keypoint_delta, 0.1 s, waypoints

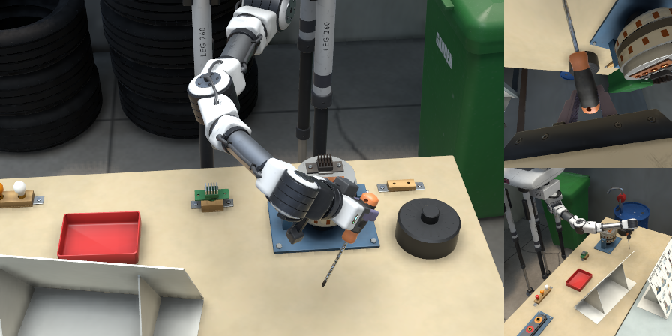R 203 1080 1078, 61 63 47, -64 4 77, 33. Base. Camera 1261, 0 67 74, 100 0 0

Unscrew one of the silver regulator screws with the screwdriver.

R477515508519456509567453463 B500500500
